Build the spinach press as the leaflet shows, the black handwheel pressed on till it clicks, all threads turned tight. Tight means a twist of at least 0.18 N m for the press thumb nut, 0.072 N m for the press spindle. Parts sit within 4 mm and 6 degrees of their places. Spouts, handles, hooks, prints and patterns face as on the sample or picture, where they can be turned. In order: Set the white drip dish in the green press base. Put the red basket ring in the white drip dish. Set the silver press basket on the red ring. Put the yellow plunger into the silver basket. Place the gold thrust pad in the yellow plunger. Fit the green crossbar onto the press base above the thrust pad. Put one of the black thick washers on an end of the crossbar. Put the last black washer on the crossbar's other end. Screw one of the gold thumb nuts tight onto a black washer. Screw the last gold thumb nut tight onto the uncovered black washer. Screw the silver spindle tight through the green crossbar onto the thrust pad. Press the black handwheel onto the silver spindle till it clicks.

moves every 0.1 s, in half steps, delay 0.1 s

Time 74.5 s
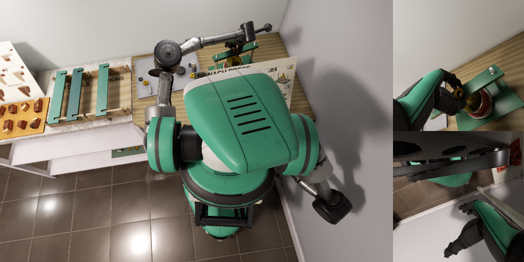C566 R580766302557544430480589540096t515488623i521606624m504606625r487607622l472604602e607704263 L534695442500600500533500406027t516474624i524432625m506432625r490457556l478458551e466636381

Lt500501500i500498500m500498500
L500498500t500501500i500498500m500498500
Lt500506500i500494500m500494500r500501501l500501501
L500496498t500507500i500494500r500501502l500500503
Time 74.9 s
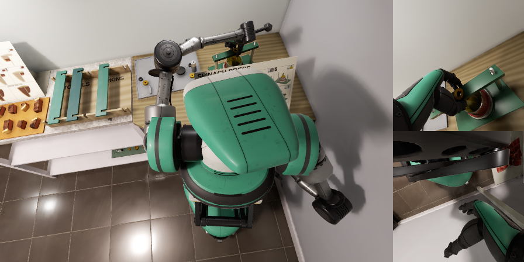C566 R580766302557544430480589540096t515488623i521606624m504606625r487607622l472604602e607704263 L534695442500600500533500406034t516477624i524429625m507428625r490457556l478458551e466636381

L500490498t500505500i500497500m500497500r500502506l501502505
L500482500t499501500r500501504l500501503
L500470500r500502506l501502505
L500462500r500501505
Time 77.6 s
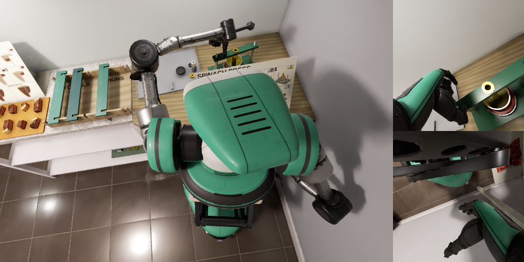C566 R580766302557544430480590540096t515488623i521606624m504606625r487607622l472604602e607704263 L510691441500600500528501404033t516486610i515419613m506456574r490460566l478461560e441633377

L390524494500506500500t500498498i502509494e399510466
L376530495499504504500t490494499i500502501m500500499r500500499l501500499e399516460
L369532498498506501500t491495499m500500498e402522454
L382526496498508500500t498491498i500503498m500500497r500500498l500499498e411524450
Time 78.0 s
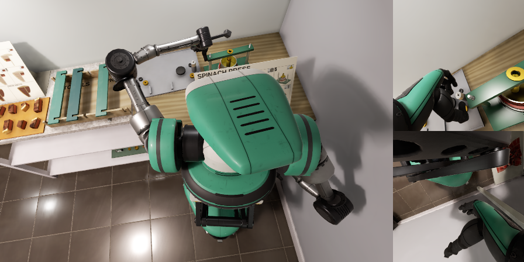C566 R580766302557544430480589540096t515488623i521606624m504606625r487607622l472604602e607704263 L487696439500600500525500403025t517481607i516426609m506456573r490460565l479461559e421635369

L390524494500508500500t500492498i501505496r500500498l500500498e415526443
L395522493502506500500t500499500i500502499m500500502r500500501l500500501e426526441
L393522493500506502500t500499500i501506499m500500501r500500501l500500501e432528439
L388524494500506502500t500503501i500499501m500500503r500500502l500500502e437532436
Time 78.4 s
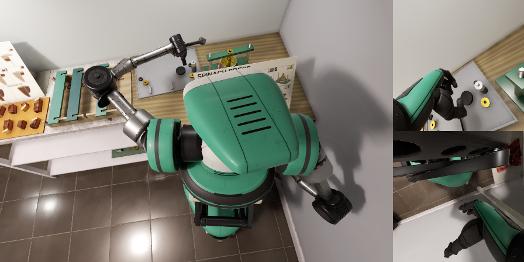C566 R580766302557544430480589540096t515488623i521606624m504606625r487607622l472604602e607704263 L464702437500600500519500402018t516476606i517430607m506456573r490460565l479461559e404641357

L388522494500506500500e444532433
L390524494500506500500
L391524492500506500500
L390524494500506500500
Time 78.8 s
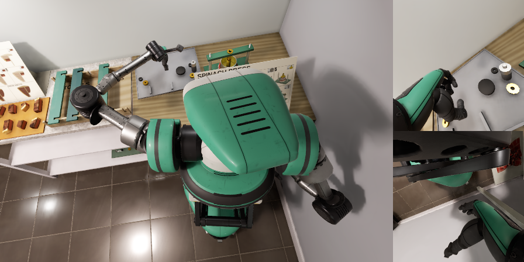C566 R580766302557544430480590540096t515488623i521606624m504606625r487607622l472604602e607704263 L443706436500600500515500401020t517477606i517429607m506456575r490460566l478461560e396647346

L390524494500506500500
L391526492498506500500
L395532493500506500500
L399544494500506500500
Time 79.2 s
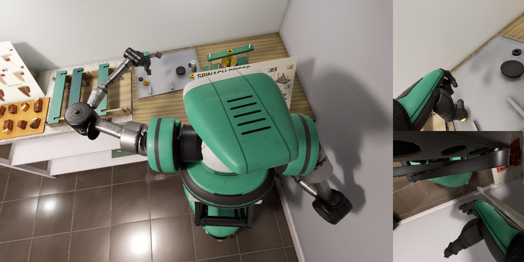C566 R580766302557544430480589540096t515488623i521606624m504606625r487607622l472604602e607704263 L418713434500600500510500401020t517478606i517429607m506456575r490460566l478461560e389655331

L415554496500506500500
L439564498
L464562497500502500500
L486548499
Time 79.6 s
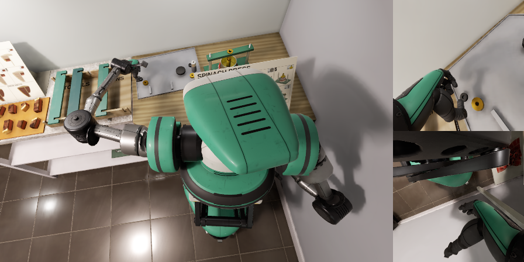C566 R580766302557544430480589540096t515488623i521606624m504606625r487607622l472604602e607704263 L404725433500600500507500400020t517478606i517429607m506456575r490460566l478461560e388658328

L498526500
L500510500
hold
hold
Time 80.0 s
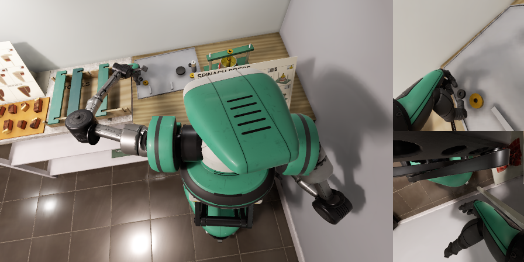C566 R580766302557544430480589540096t515488623i521606624m504606625r487607622l472604602e607704263 L403729433500600500507500400020t517478606i517429607m506456575r490460566l478461560e388658329

hold
L500506502
L500512502500500502500t500497500i500502500
L500518500t501495500i500504501
L500516500i500504501
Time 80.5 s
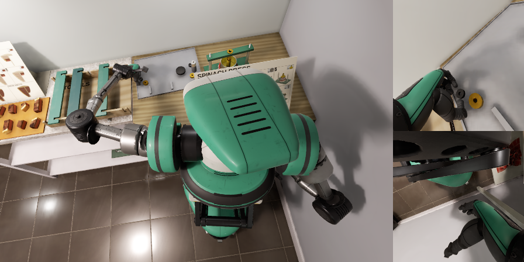C566 R580766302557544430480589540096t515488623i521606624m504606625r487607622l472604602e607704263 L403731434499600500507500400017t517475606i517431607m506456575r490460566l478461560e388658330

L500510500i501505500
Lt500498500i501505500
L500504498500500500500i501505500
Lt500498500i500505500
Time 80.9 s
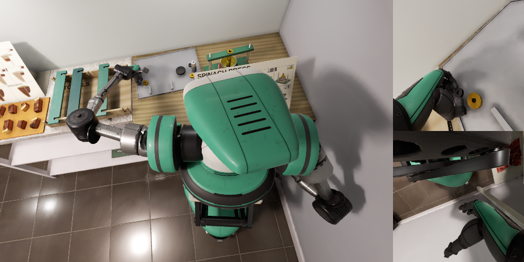C566 R580766302557544430480589540096t515488623i521606624m504606625r487607622l472604602e607704263 L403732434499600500507500400011t517472607i518435608m506456575r490460566l478461560e388658330

Lt500499500i499500500
Lt500499499i500502499m500500499l500500499
Lt501497498i501504498m500500497r500500497l501500497
hold
Lt501496499i501505499m500500497r500500497
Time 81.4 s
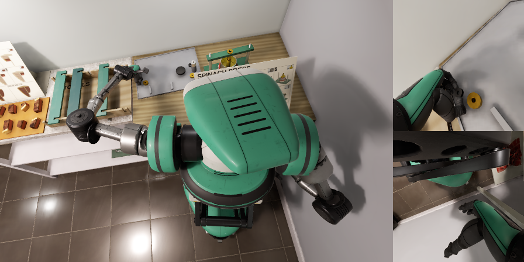C566 R580766302557544430480589540096t515488623i521606624m504606625r487607622l472604602e607704263 L403732434499600500507500400009t518471606i518436607m506456572r490460564l479461557e388658330

Lt500497499m500500497r500500497l501500498
L500498500m500500497l501500498
L500488498m500500497r500500497l500500498
L504474499i501506498m500500497r500500497l500500498
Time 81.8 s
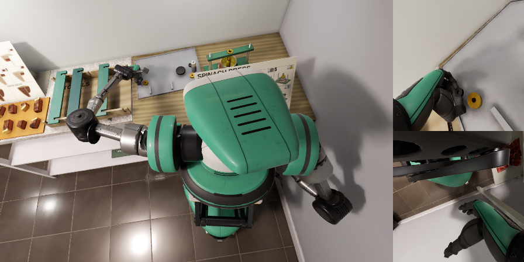C566 R580766302557544430480590540096t515488623i521606624m504606625r487607622l472604602e607704263 L403731433499600500507500400009t518470606i518437608m506456569r490460561l479461555e388658330

L522456503
L544444504500502500500m500500497r500499497l500499498
L572446507
L592454510500504500500m500500497l500499498e507480530
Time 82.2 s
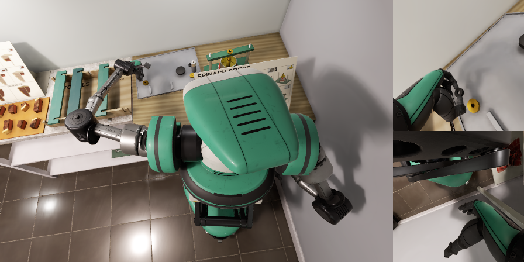C566 R580766302557544430480589540096t515488623i521606624m504606625r487607622l472604602e607704263 L409723434499600500506500400009t518470606i518437608m506456566r491460558l479460553e388658329

L602460512e513474540
L604462511500502500500m500499498r499499499l500499499
L605466509500502500500
L606464511500504500500
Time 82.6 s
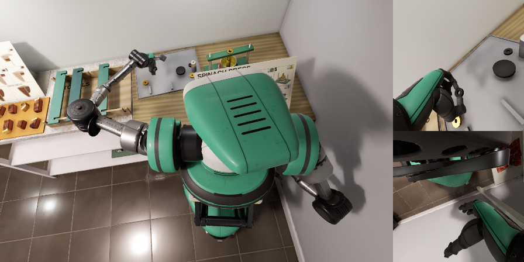C566 R580766302557544430480590540096t515488623i521606624m504606625r487607622l472604602e607704263 L433714437500600500504500400009t518470606i518437608m506456563r490459556l478459551e392652339

L604464511r500498499l500499500e529470558
L606462511500504500500e537466558
L604462511e542466557
L604462511e548468559
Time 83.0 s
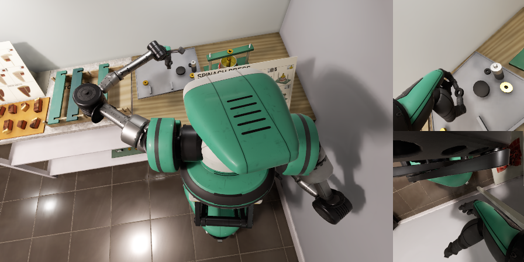C566 R580766302557544430480589540096t515488623i521606624m504606625r487607622l472604602e607704263 L456706439499600500502500400009t518470606i518437608m506455563r490457556l478458551e399646352

L604464511500502500500e552472558
L606464511500504498500e557470555
L605466509500504498500e565472555
L604462511e566472549
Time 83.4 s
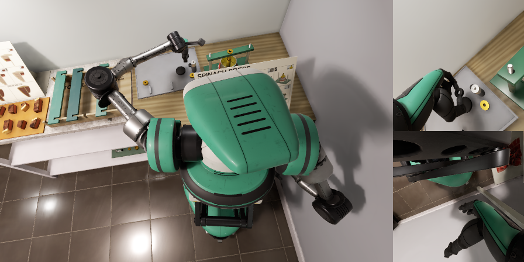C566 R580766302557544430480589540096t515488623i521606624m504606625r487607622l472604602e607704263 L478698442500600500500500400009t518470606i518437608m506455563r490457556l478458551e411639363

L601466510500502500500e569476545
L597466509502504500500
L587468506
L579472506500502500500
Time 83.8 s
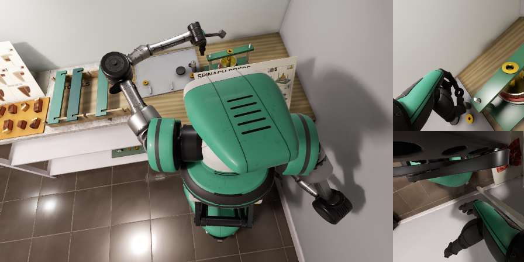C566 R580766302557544430480589540096t515488623i521606624m504606625r487607622l472604602e607704263 L498691444499600501498501400009t518470606i518437608m506455563r490457556l478458551e426635372

L560478506
L542486504500502498500
L520492503
hold
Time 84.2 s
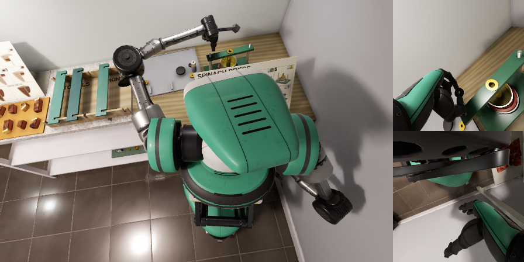C566 R580766302557544430480589540096t515488623i521606624m504606625r487607622l472604602e607704263 L508688445500600501497501400009t518470606i518437608m506455563r490457556l478458551e434634375

L500500500
L500500500
hold
hold
Le508476494
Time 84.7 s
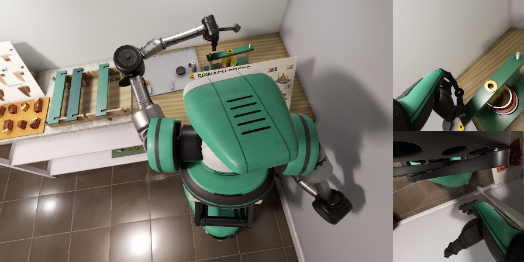C566 R580766302557544430480589540096t515488623i521606624m504606625r487607622l472604602e607704263 L508688445500600501497501400009t518470606i518437608m506455563r490457556l478458551e434634375

L500500500e516452485
L500498498500500502500e521442480
L500500498e528440478
L500500500e533440475
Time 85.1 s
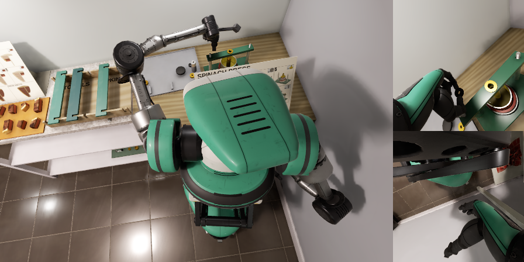C566 R580766302557544430480590540096t515488623i521606624m504606625r487607622l472604602e607704263 L508688445499600501497501400009t518470606i518437608m506455563r490457556l478458551e438623372

Le537442474
L500500498e541446473
Le544450471
Le531470481
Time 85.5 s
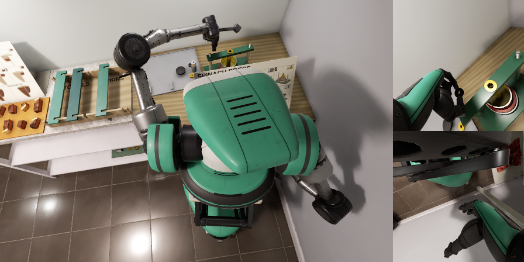C566 R580766302557544430480590540096t515488623i521606624m504606625r487607622l472604602e607704263 L508688445499600501497501400009t518470606i518437608m506455563r490457556l478458551e446612366

hold
L500500502
hold
hold
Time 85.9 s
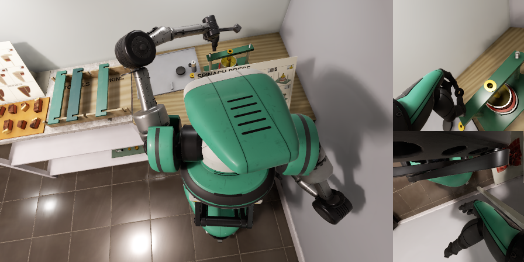C566 R580766302557544430480589540096t515488623i521606624m504606625r487607622l472604602e607704263 L508688445499600501497501400009t518470606i518437608m506455563r490457556l478458551e448610365

L502486499e489504502
L506472499e482510506
L524462502e492518515
L550464506500502500500e521516517
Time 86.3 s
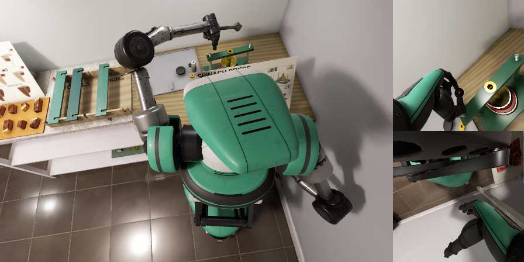C566 R580766302557544430480589540096t515488623i521606624m504606625r487607622l472604602e607704263 L509684445499600501497501400009t518470606i518437608m506455563r490457556l478458551e446612367

L580478509e549524526
L602492510500502500500e563542538
L611504510500502500500e577550539
L608506511500502500500e589544525
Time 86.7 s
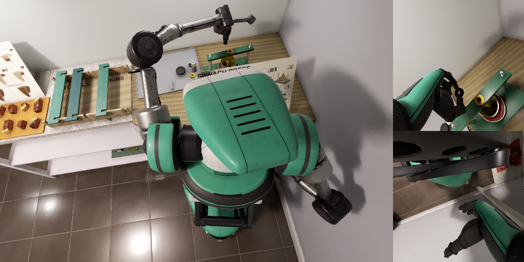C566 R580766302557544430480589540096t515488623i521606624m504606625r487607622l472604602e607704263 L526680447499600501496501400009t518470606i518437608m506455563r490457556l478458551e459620373

L608506511500504498500e599544517
L607508509e595558515
L593518508e582568511
L572532509500502500500e568570506
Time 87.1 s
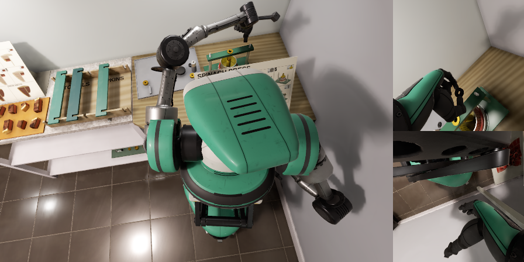C566 R580766302557544430480589540096t515488623i521606624m504606625r487607622l472604602e607704263 L546681449499600500494500400009t518470606i518437608m506455563r490457556l478458551e474628376

L539534507e539552507
Re500500500 L516530504e511534507
L502516500e495518505
L500502500502500499500
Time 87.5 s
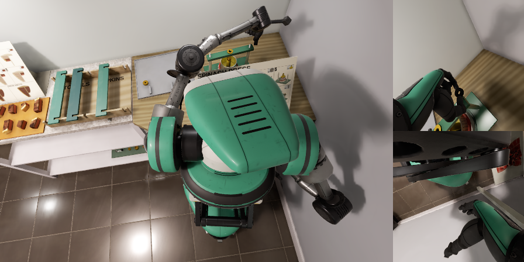C566 R580766302557544430480589540096t515488623i521606624m504606625r487607622l472604602e607704263 L557689450499600500493500400009t518470606i518437608m506455563r490457556l478458551e484640378

hold
hold
L498488500
L494478499e491500502
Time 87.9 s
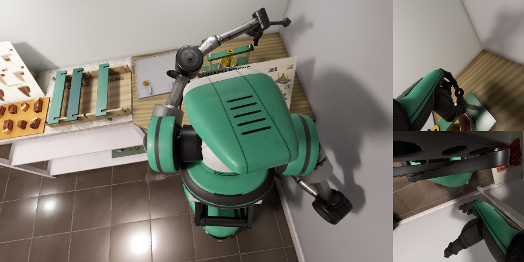C566 R580766302557544430480589540096t515488623i521606624m504606625r487607622l472604602e607704263 L557689450499600501493501400009t518470606i518437608m506455563r490457556l478458551e483640378

L478480489e462504512
L462494477e440508521
L467510482e449512517
L484520490500500500500e473518510
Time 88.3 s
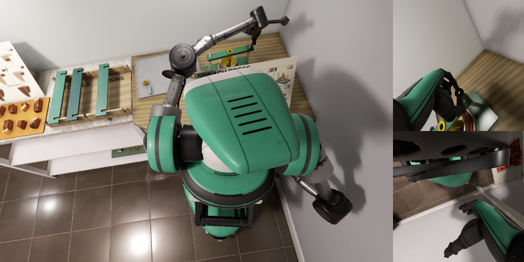C566 R580766302557544430480589540096t515488623i521606624m504606625r487607622l472604602e607704263 L552686447500600501493501400009t518470606i518437608m506455563r490457556l478458551e474641381

L497516497
hold
Lt499497499
hold
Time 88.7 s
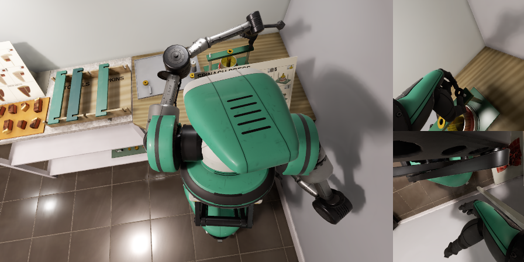C566 R580766302557544430480589540096t515488623i521606624m504606625r487607622l472604602e607704263 L551689447499600501493501400009t518470606i518437608m506455563r490457556l478458551e473643381

L498500500
L498502500
L498506500
L500510500e497518503
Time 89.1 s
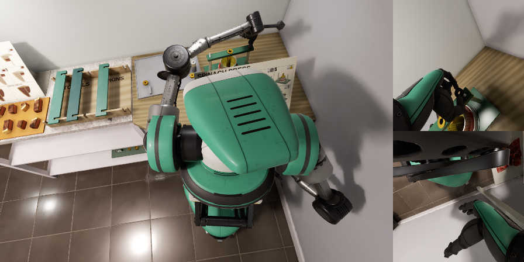C566 R580766302557544430480589540096t515488623i521606624m504606625r487607622l472604602e607704263 L551689447499600501493501400009t517470606i518437608m506455563r490457556l478458551e473643381

L500512500e499520504
L500518500e499518504
L498520500
L498522500
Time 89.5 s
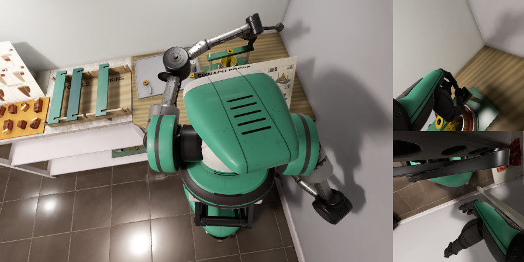C566 R580766302557544430480589540096t515488623i521606624m504606625r487607622l472604602e607704263 L551693447499600501493501400009t517470606i518437608m506455563r490457556l478458551e472647382

L500514500
L500510500
hold
hold
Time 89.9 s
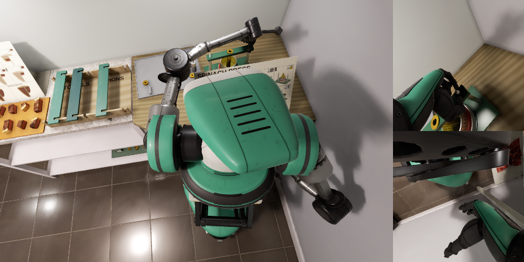C566 R580766302557544430480589540096t515488623i521606624m504606625r487607622l472604602e607704263 L550695447499600501493501400009t517470606i518437608m506455563r490457556l478458551e472648383

hold
L500498498t500499500i500503499
Lt500499500i500501500
L500496500t500501500i500499500
Lt500502500i500498500
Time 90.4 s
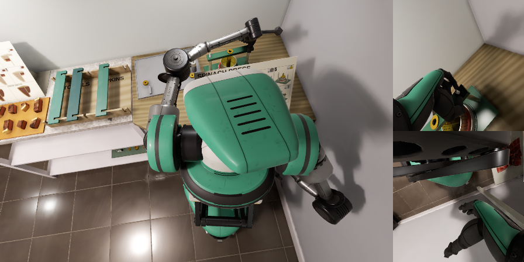C566 R580766302557544430480589540096t515488623i521606624m504606625r487607622l472604602e607704263 L550695447499600501493501400010t517471607i518436608m506455563r490457556l478458551e472648383

Lt500503500i500498499
Lt500503500i500497499
Lt499505500i499494500m500501504r500502504l501502502
L500496500t500504499i499495500m500502507l500501503
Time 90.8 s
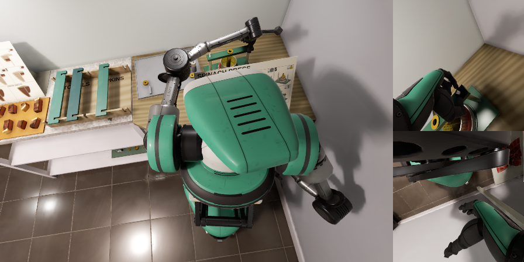C566 R580766302557544430480589540096t515488623i521606624m504606625r487607622l472604602e607704263 L550695447499600501493501400015t517474607i518433607m506455563r490457556l478458551e472648383

L500488498m500502508r500502507l501502505
L500478498m500500506l500501503
L500462498m500499505r500500503
L500448500r500500502l500500502
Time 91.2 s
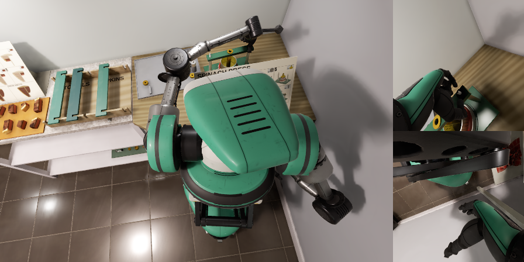C566 R580766302557544430480589540096t515488623i521606624m504606625r487607622l472604602e607704263 L550692447499600501493501400019t517477606i517429607m506457571r490459563l478460556e472646382

L500440500r500500502
L500444500r500500502
L500456500r500500502l500500502
L500470500
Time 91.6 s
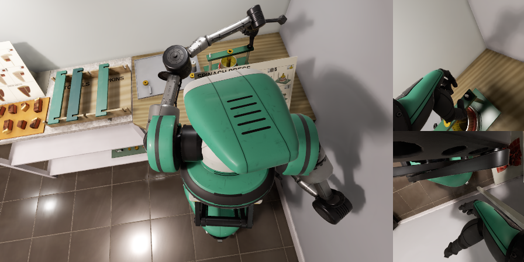C566 R580766302557544430480589540096t515488623i521606624m504606625r487607622l472604602e607704263 L551680447500600501493501400020t517477606i517429607m506456574r490459565l478460558e474642381

L498484500
hold
Ll501501501
hold
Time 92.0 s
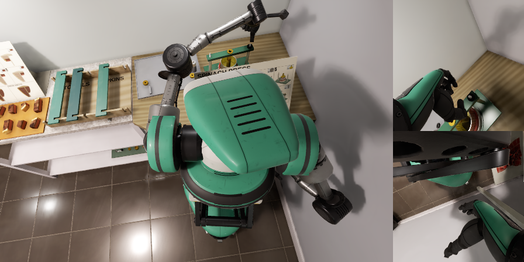C566 R580766302557544430480589540096t515488623i521606624m504606625r487607622l472604602e607704263 L550677447499600501493501400020t517477606i517429607m506456574r490459566l479461560e474641381

L502498499
L500488498e503486497
L500474500
L500454500
L500436498
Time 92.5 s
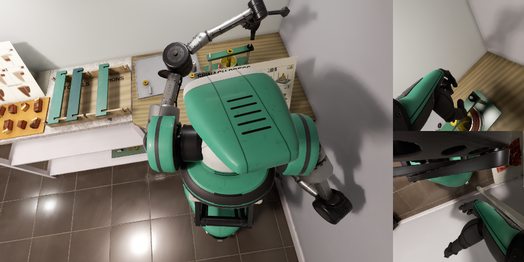C566 R580766302557544430480590540096t515488623i521606624m504606625r487607622l472604602e607704263 L550672447499600501493501400020t517477606i517429607m506456574r490459566l479461560e475638380

L500414498
L500400498498500500500
L500394498
L500398498
